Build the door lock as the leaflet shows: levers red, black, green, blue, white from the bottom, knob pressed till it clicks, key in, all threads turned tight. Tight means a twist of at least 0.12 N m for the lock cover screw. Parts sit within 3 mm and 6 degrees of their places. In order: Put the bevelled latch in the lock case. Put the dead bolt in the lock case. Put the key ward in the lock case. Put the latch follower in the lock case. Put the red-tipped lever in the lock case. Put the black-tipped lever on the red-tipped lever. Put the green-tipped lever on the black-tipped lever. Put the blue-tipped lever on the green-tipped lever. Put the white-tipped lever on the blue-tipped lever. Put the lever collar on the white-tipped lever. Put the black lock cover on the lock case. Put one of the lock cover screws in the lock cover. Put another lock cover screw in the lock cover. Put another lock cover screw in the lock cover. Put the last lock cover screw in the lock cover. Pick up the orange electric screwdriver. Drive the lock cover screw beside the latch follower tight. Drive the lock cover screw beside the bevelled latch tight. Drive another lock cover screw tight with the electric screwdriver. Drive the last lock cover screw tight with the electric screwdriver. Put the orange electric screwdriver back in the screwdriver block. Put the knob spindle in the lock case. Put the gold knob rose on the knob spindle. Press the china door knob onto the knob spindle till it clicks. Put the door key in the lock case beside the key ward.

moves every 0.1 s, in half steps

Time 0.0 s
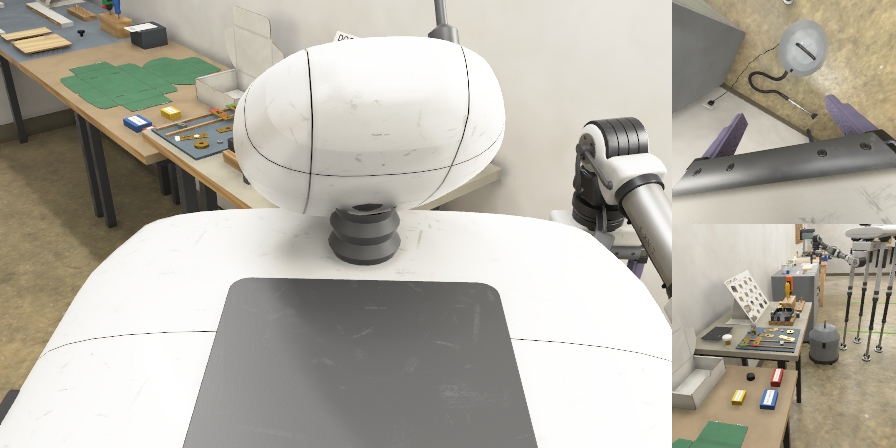C531 R586649450500600501400500505110e596628369

hold
E510502
E534508
E568517
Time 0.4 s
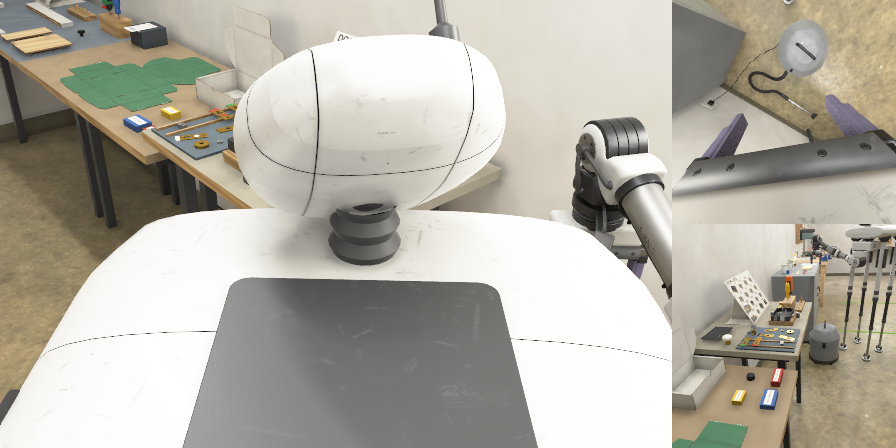C531 R586649450500600501400500505110e596628369

E601525
E622530
E627531
E615528
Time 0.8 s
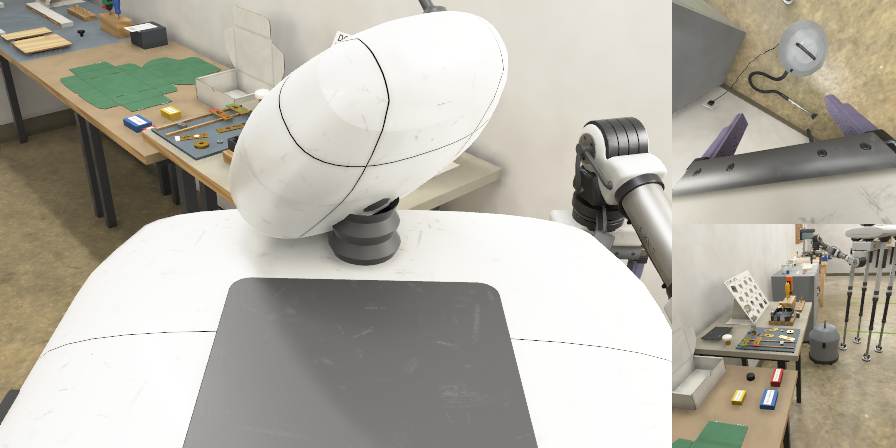C531 R586649450500600501400500505110e596628369

E586521
E551512
hold
hold
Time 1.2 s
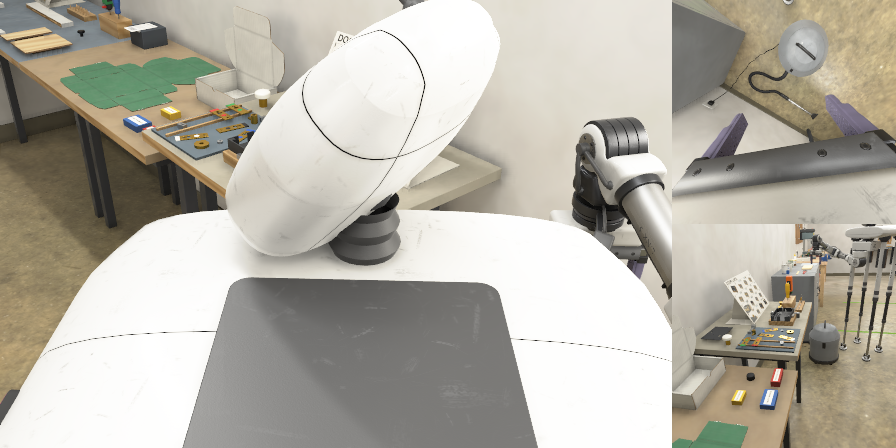C531 R586649450500600501400500505110e596628369

hold
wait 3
E495499
E475495
E444489
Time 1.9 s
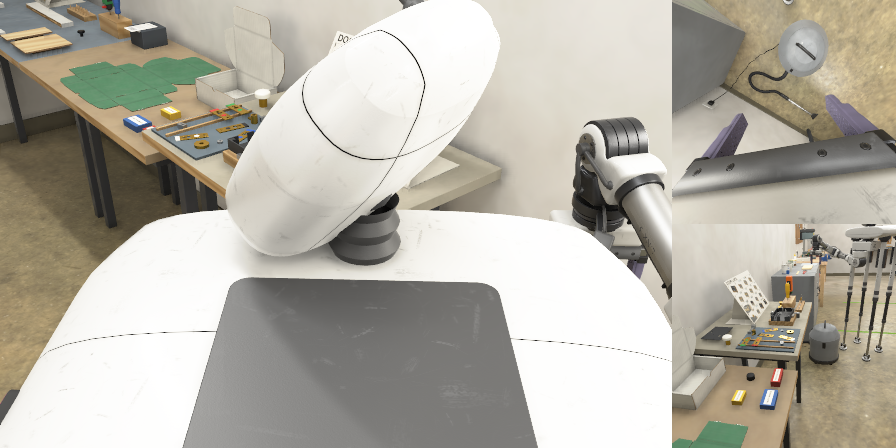C531 R586649450500600501400500505110e596628369

E409483
E380478
E364474
E362474
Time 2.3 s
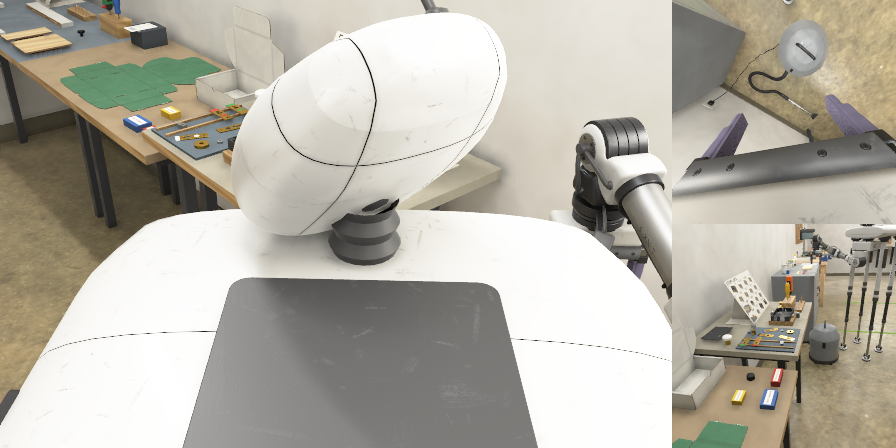C531 R586649450500600501400500505110e596628369

E376476
E403482
E440489
hold
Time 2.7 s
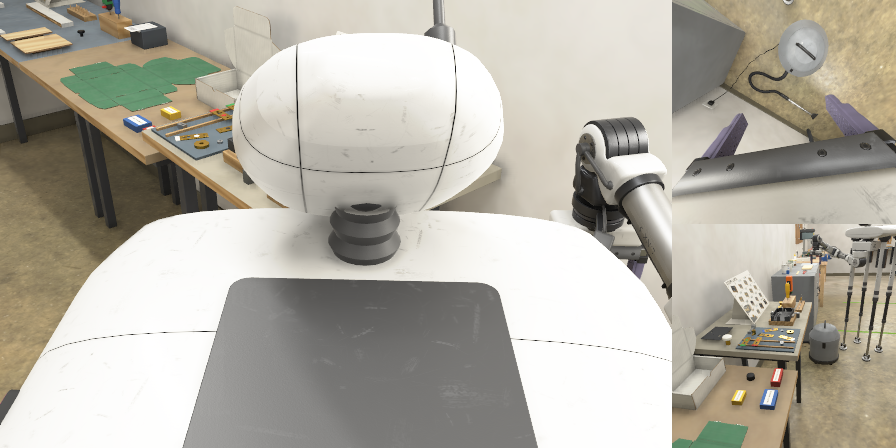C531 R586649450500600501400500505110e596628369

hold
hold
hold
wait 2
R500498500
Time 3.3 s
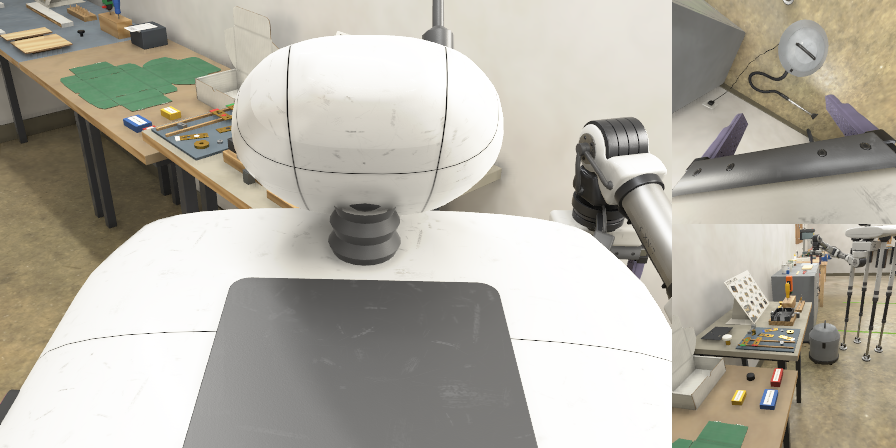C531 R586649450500600501400500505110e596628369

R500490500e500490500
R500474500e500474500
R500460500e500460500
R500454500e500456500
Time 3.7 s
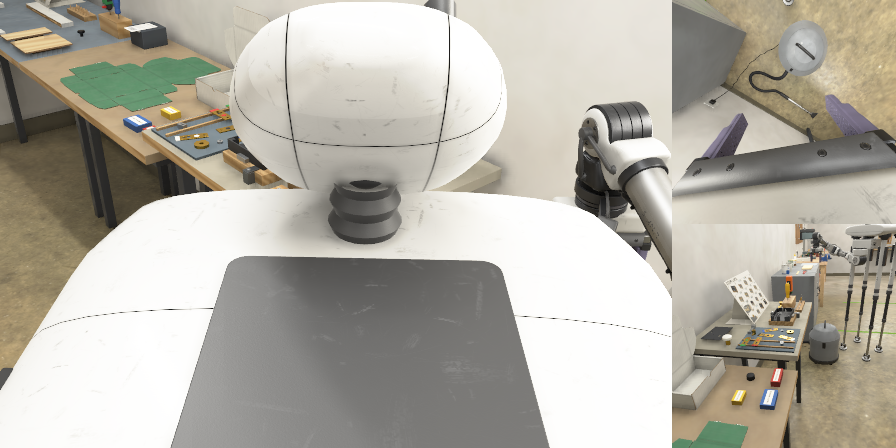C531 R586642450500600501400500505110e595623369

R500460500e500458500
R500474500e500472498
hold
hold
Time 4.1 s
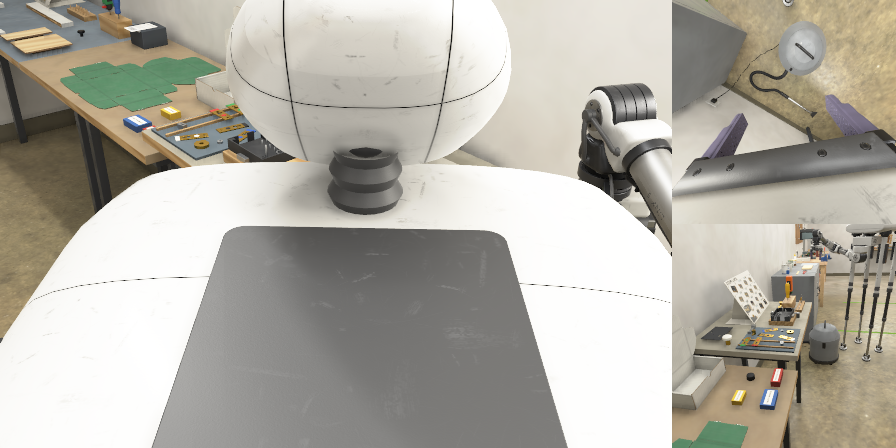C531 R586638450500600501400500505110e595617369

hold
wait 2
B500502500
B500507500
B501512500
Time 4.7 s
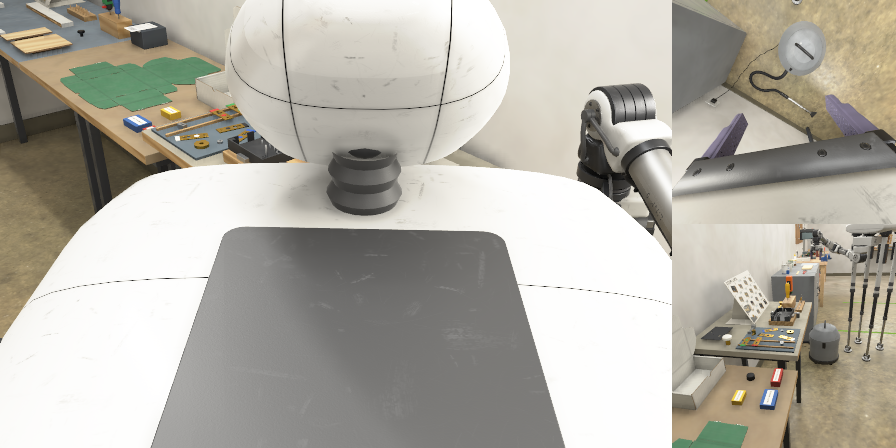C531 R586638450500600501400500505110e594618369

B501518500
B502523500
B502527500
B502531500
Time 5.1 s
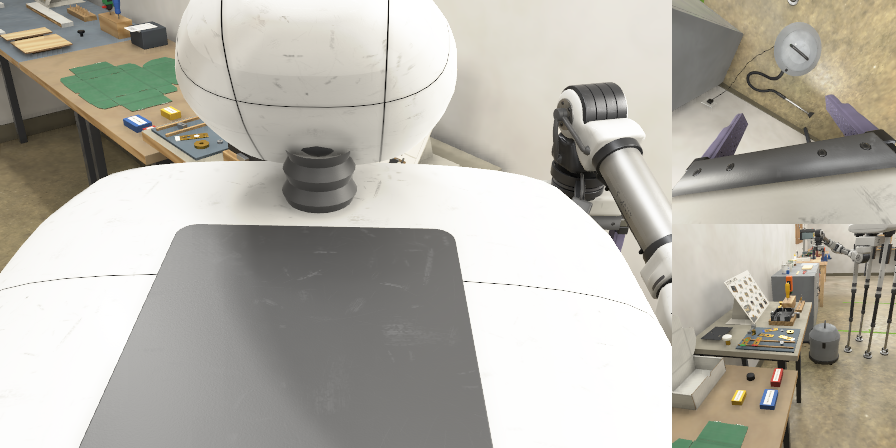C531 R577638452500600501400500505110e586618370

B502535501
B502538501
B503541500
B503543500
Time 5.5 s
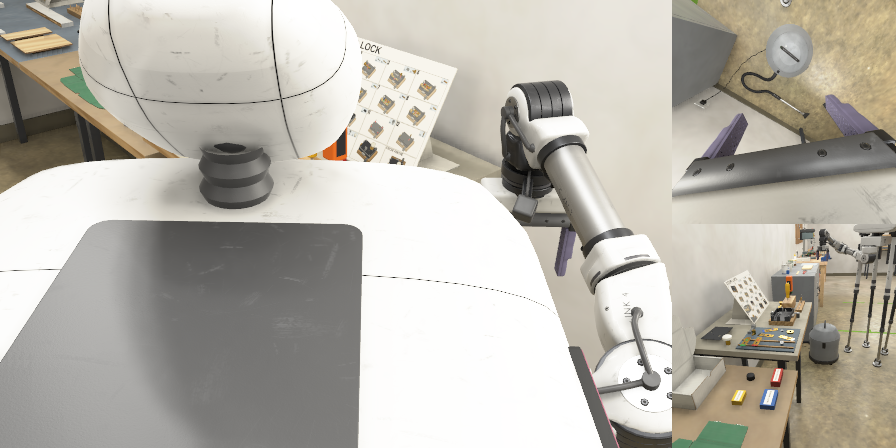C531 R561638453500600501400500505110e570618372

B503544500
B503544501
B503544500
B503544500
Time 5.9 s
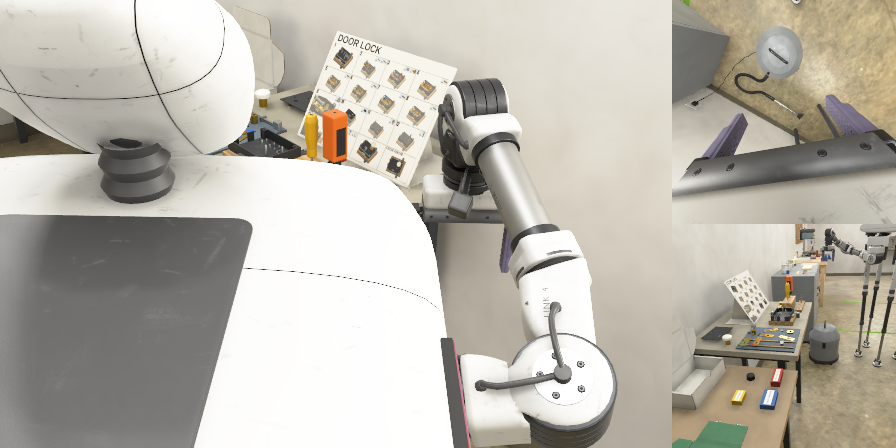C531 R542638456500600501400500505110e551618374

B503542500
B502540501
B502537501
B502534500
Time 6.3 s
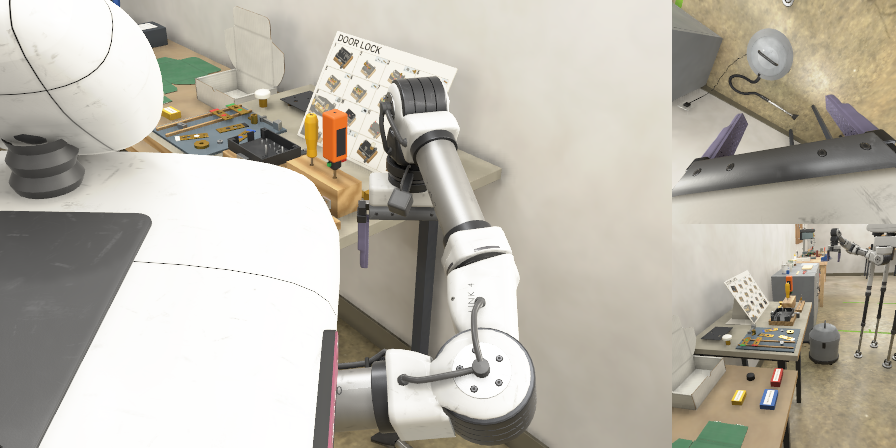C531 R525638457500600501400500505110e534618376

B502530500
B502526500
B502522500
B501517500
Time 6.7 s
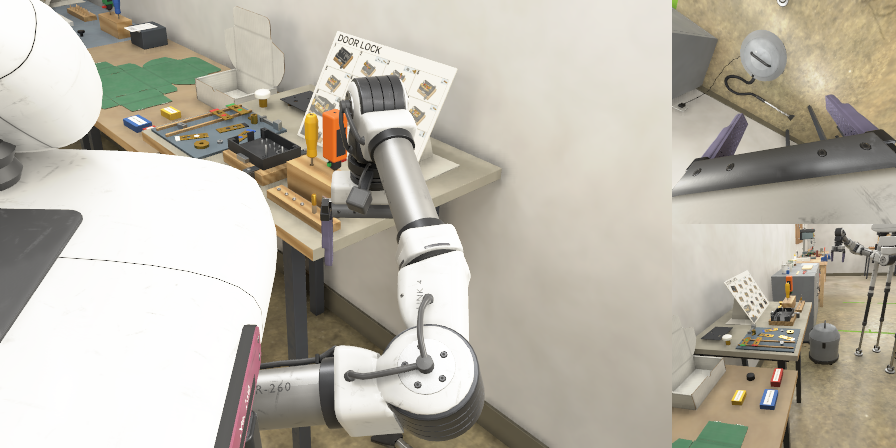C531 R514638459500600501400500505110e523618377

B500511500
B500505500
B501502500
B502502499
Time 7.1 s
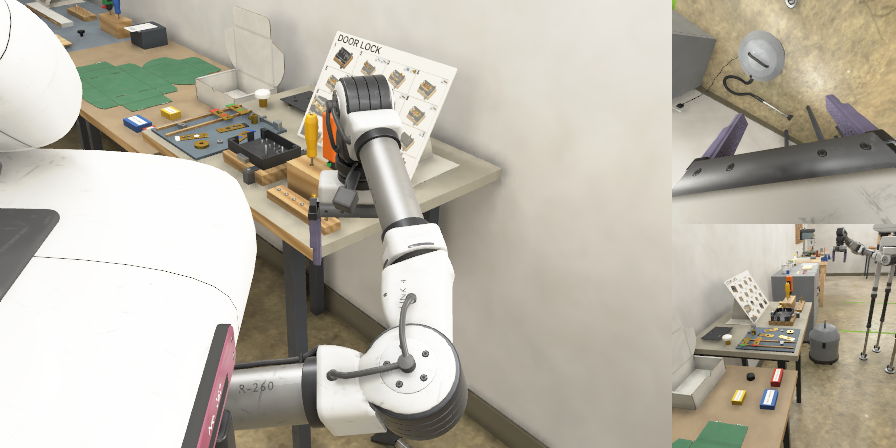C531 R511638459500600501400500505110e520618378

B504505497
B507507495
B509510494
B511512493
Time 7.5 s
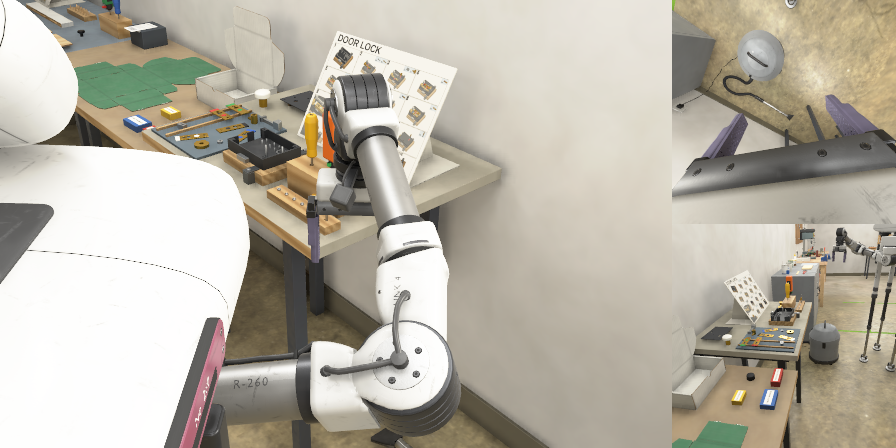C531 R510638461500600501400500506110e518618379

B513515491
B516517490
B518519488
B520521487
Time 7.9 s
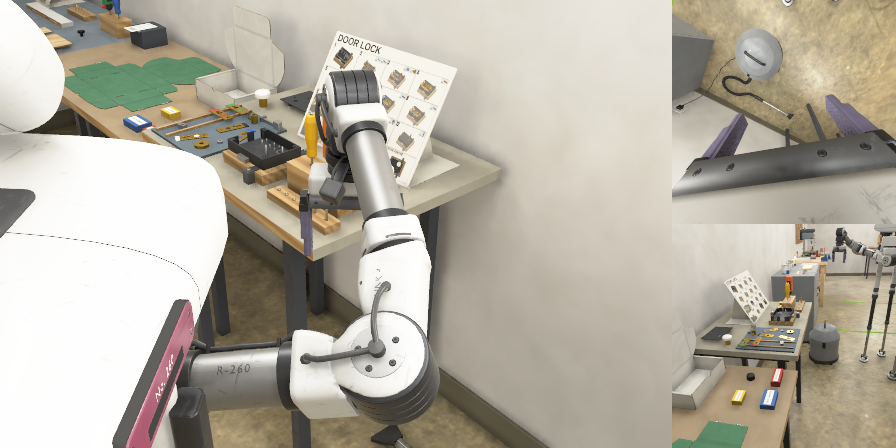C531 R507638465500600501400500509110e513618383

B521523485
B523525484
B525527483
B528529482
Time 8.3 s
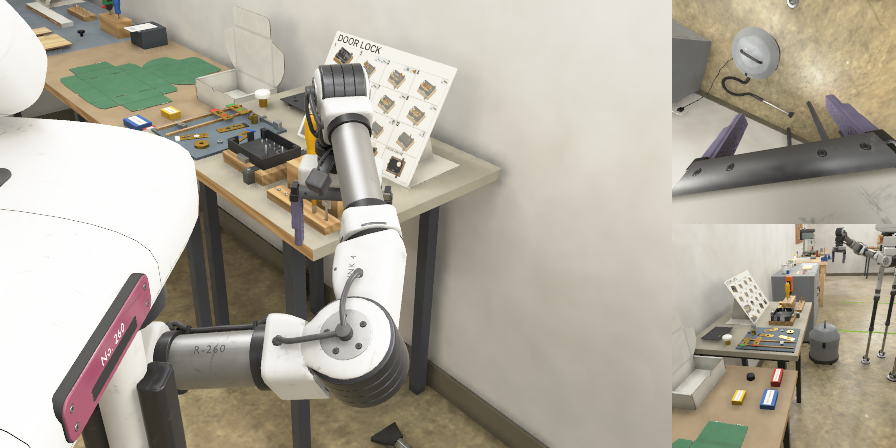C531 R503638471500600501401500513110e506618389

B529531481
B531533479
B532534478
B534536477
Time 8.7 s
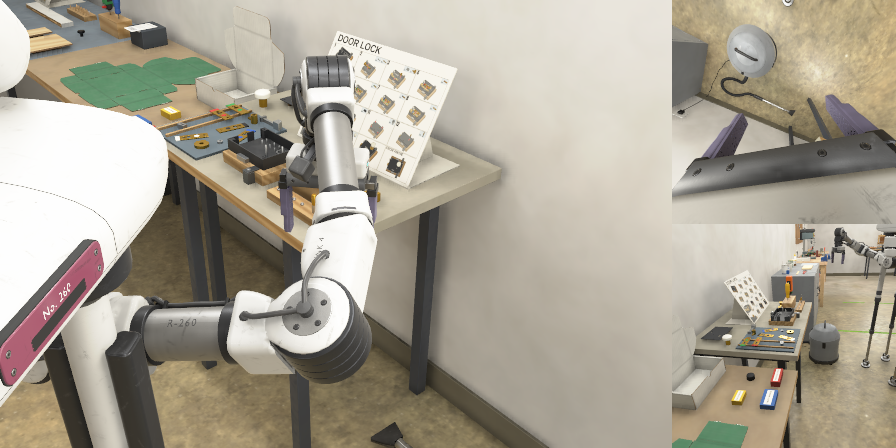C531 R499638480500600501402500519110e496618398

B536537477
B537539476
B538540474
B539541473
